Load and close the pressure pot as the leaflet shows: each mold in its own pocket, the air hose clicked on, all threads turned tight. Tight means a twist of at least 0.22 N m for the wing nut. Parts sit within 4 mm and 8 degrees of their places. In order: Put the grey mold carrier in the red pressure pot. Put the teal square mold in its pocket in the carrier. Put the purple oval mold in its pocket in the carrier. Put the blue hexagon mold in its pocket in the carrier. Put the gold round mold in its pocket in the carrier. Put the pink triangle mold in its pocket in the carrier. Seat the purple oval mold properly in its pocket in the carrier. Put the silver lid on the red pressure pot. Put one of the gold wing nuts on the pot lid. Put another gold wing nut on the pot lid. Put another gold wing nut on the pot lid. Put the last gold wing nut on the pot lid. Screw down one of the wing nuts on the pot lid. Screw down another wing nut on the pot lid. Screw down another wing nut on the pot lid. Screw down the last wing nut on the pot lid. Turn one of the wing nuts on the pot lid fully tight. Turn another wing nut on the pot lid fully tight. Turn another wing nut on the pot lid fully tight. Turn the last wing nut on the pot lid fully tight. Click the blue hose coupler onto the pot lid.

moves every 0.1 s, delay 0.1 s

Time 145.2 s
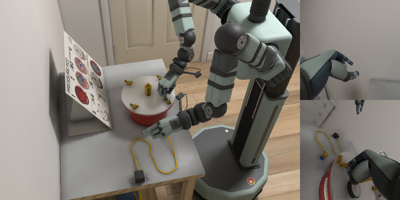C546 R520743487484598484433478429000t518537568i514544606m505536563r491534556e528648555 L501711417418557502542558569013t513479604i513442605m506463562r492466555e564636444

R520500487i500496499
R511500480i501496499
R501500477i500498499
R489500482i500499500e496509499
R481500490e491509509
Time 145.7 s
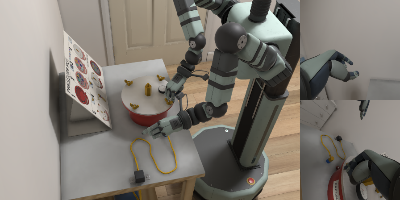C546 R527743481484598485433478429000t518537568i515538604m505536563r491534556e532648545 L502711417418557502542558569013t513479604i513442605m506463562r492466555e563636444

R478500502i500501500
R480500513i499503501
R489500521
R499500525i499504502
R509499521
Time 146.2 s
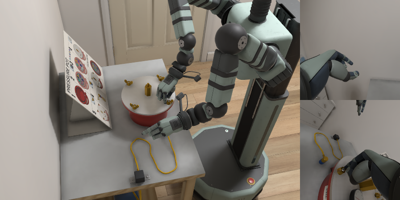C546 R518743482485598484433478429000t518537568i515539604m505536563r491534556e528650552 L501711417418557502542558570013t513479604i513442605m506463562r492466555e564636444

R516499513i500501500
R516499504i500499500
R513500499
R510500498i500497499
hold
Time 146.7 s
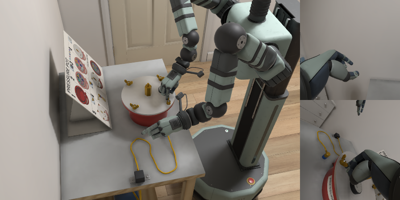C546 R523743488484598485433478429000t518537568i514544606m505536563r491534556e529648552 L501711417418557502542558569013t513479604i513442605m506463562r492466555e564636444

hold
hold
Ri500497499
Ri500497499
Ri501496499
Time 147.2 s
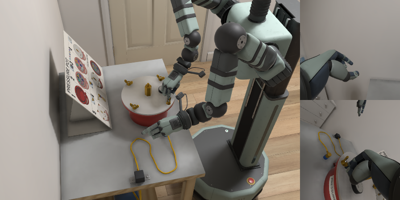C546 R524743487484598485433478429000t518537568i514542605m505536563r491534556e530647551 L501711418418557502542558569013t513479604i513442605m506463562r492466555e564636444

hold
Ri501496499
Ri501495498
R505500499
R507499498
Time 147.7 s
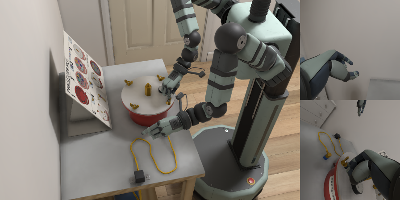C546 R524743487484598485433478429000t518537568i515541605m505536563r491534556e530647551 L501711417418557502542558569013t513479604i513442605m506463562r492466555e564636444

R508499497i500495498
R502499500500500500500i500495498
Ri501495498
hold
Ri501496499
